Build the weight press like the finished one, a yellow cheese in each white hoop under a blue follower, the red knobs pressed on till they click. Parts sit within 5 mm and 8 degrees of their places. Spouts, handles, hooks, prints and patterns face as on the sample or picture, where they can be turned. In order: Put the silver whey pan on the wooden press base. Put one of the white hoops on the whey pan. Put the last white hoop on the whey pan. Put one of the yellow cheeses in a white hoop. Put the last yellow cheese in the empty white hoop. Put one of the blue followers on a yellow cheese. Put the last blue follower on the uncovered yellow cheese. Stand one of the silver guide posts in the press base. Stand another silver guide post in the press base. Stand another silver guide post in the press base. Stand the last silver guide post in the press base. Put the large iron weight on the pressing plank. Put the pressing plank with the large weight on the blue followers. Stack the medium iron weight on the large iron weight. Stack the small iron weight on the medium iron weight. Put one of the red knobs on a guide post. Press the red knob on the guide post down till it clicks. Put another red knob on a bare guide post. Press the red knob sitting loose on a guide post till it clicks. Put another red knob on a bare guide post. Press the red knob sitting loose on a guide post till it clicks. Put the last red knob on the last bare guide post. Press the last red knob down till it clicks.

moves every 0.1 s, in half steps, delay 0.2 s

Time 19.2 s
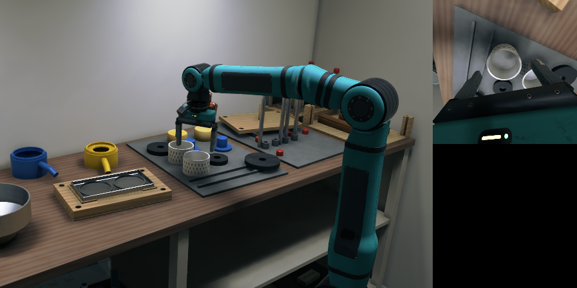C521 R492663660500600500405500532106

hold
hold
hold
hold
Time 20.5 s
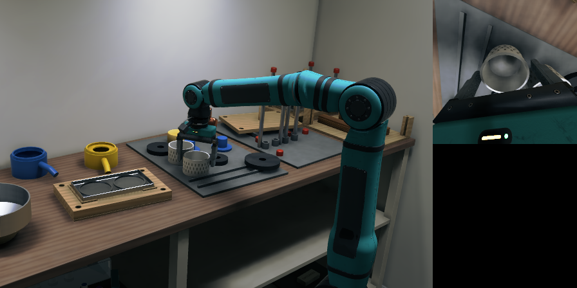C521 R493675660500600500405500531106

R502498499500500500497
hold
R504498499500500500497
hold
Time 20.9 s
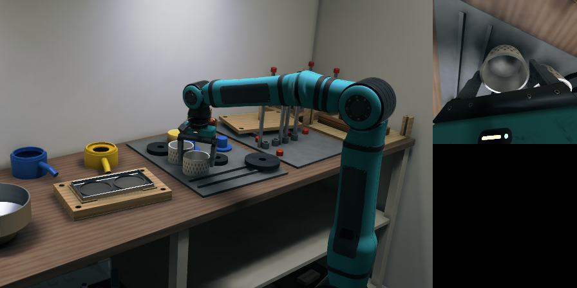C521 R493675660500600500405500531100

R502498499500500500497
hold
R502496499500500500497
hold
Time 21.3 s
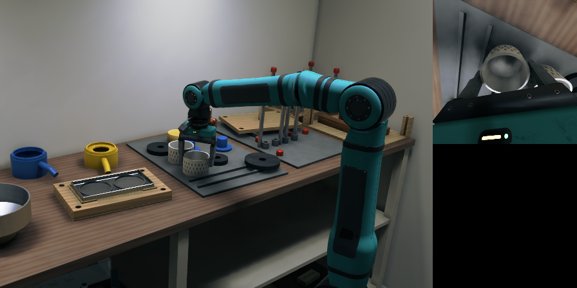C521 R493676660500600500405500531094

R504496499500500500497
R502498499
R502498499500500500497
hold
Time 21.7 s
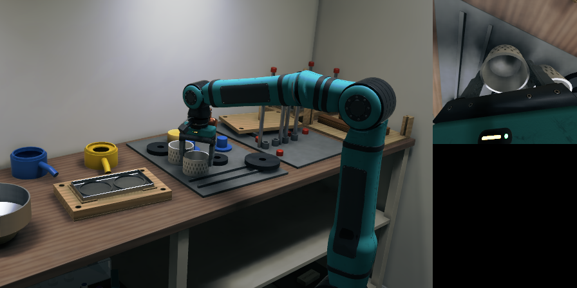C521 R493675660500600500405500531087

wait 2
R494472494
R482448485
R457430464
R431428445
R411438428
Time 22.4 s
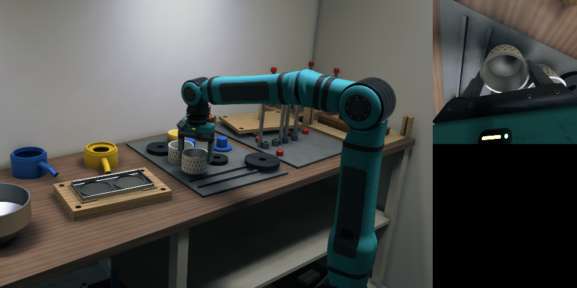C521 R490670658500600500405500531087

R400448421
R395458417
R393464413
R391470412
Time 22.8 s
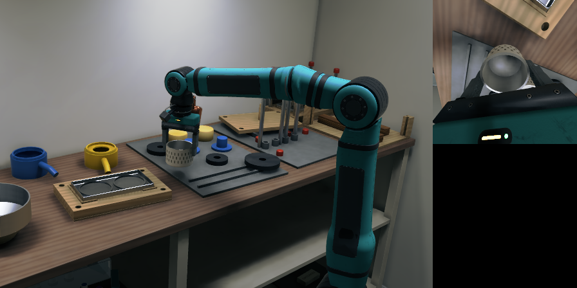C521 R475661647501600500405501531087

R391474412
R389480412
R389484412
R389490412
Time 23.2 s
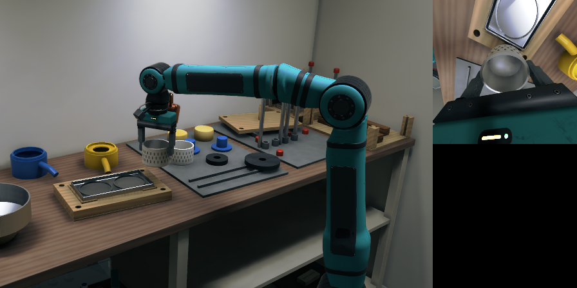C521 R457657633501600500405501531087

R389494412
R389500412
R392506414
R397514418
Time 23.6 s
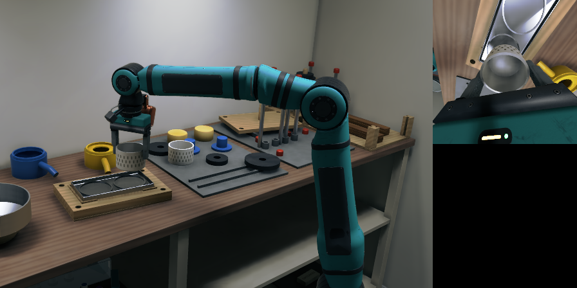C521 R439656620501600500405501531087

R409522427
R431528445
R456530462
R477524480
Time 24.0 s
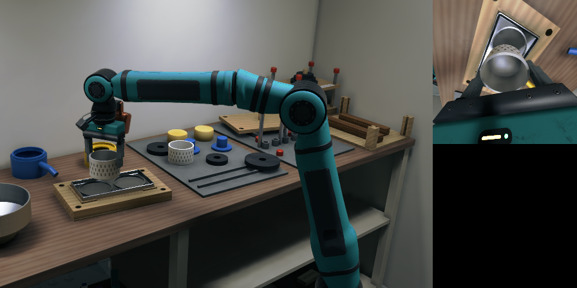C521 R424660608501600500405501531087

R491520490
hold
R501504497
hold
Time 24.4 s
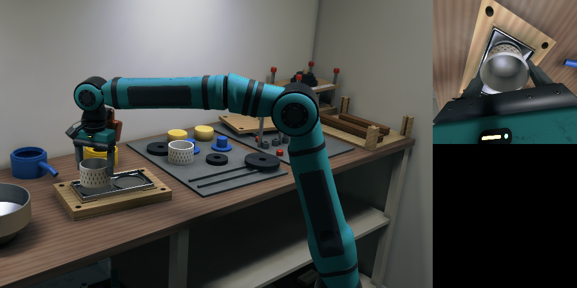C521 R421664606501600500405501531087

hold
hold
R504510499
R504520499
R504526499
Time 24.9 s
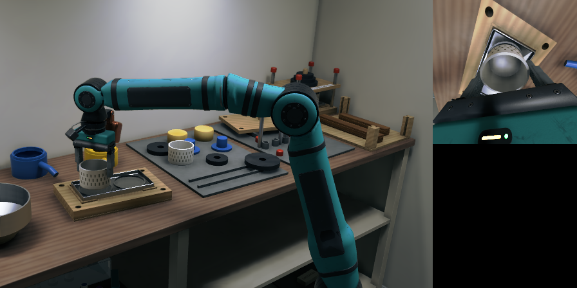C521 R421664605500600500405500531087

R504522499
R504514499
hold
R502500499
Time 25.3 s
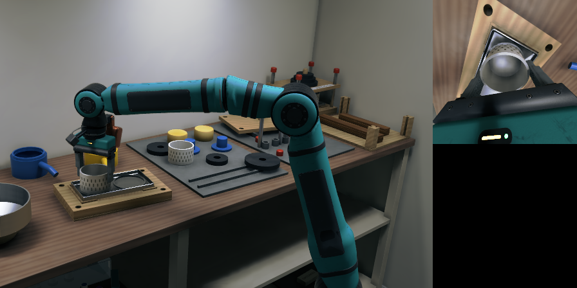C521 R421669605500600500405500531087

hold
hold
R502498499500500500515
hold
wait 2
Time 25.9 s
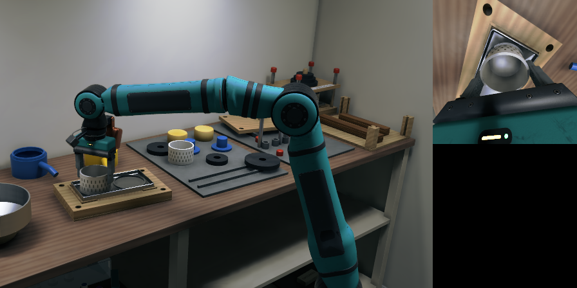C521 R421669606500600500405500531102

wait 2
R504464499
R505432503
R516400518
R531388538
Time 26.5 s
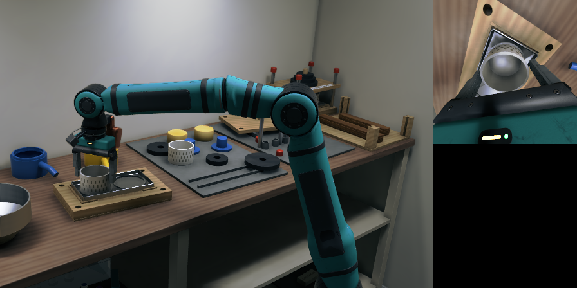C521 R421665606500600500405500531102

R553402565
R572426590
R584452607
R591466616500500500503
